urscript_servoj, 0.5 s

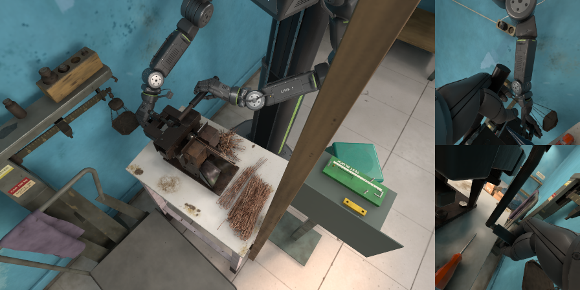R joints 9 11 -21 59 41 -27 -24, 479 -133 31, 0 16 -99, 93 36 6, 0, tips 12 35 104, 18 42 106, 3 41 105, -11 41 102, -23 43 92. L joints -30 10 -26 99 -56 30 33, 283 -40 194, 58 -54 -61, -24 60 -76, 23, tips 13 -22 104, 18 -57 105, 3 -57 105, -11 -58 102, -23 -67 92. Torso joints 945. Base. Camera 591 525 925, -27 -42 -87, -82 57 -2
servoj([0.1624, 0.1911, -0.3719, 1.0347, 0.7097, -0.4796, -0.4162]) # right
rq_move(255) # right
set_thumb([0.012, 0.035, 0.104]) # right
set_index([0.018, 0.042, 0.106]) # right
set_middle([0.003, 0.041, 0.105]) # right
set_ring([-0.011, 0.041, 0.102]) # right
set_little([-0.023, 0.043, 0.092]) # right
servoj([-0.5200, 0.1740, -0.4591, 1.7337, -0.9845, 0.5204, 0.5835]) # left
rq_move(183) # left
set_thumb([0.013, -0.022, 0.104]) # left
set_index([0.018, -0.057, 0.105]) # left
set_middle([0.003, -0.057, 0.105]) # left
set_ring([-0.011, -0.058, 0.102]) # left
set_little([-0.023, -0.067, 0.092]) # left
set_torso([0.945])
set_base([0.000, 0.000, 0.0000])

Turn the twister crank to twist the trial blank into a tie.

servoj([0.2481, 0.1739, -0.4087, 0.9046, 0.8798, -0.4254, -0.5328]) # right
set_thumb([0.013, 0.040, 0.103]) # right
set_index([0.017, 0.039, 0.104]) # right
set_middle([0.003, 0.041, 0.104]) # right
servoj([-0.5217, 0.1535, -0.4396, 1.7048, -0.9728, 0.5561, 0.5433]) # left
rq_move(190) # left
set_thumb([0.013, -0.021, 0.104]) # left
set_index([0.018, -0.052, 0.105]) # left
set_little([-0.023, -0.066, 0.092]) # left
